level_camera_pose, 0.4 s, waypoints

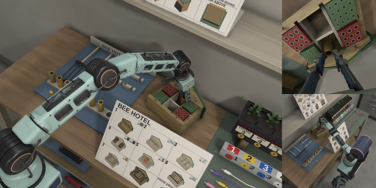R 315 1089 888, 29 94 16, -50 0 87, 28. Base. Camera 1201, 7 78 63, 100 -9 0
R579772472529594516450500587028 B500500500

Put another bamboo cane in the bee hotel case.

R579770472529594516450500587041
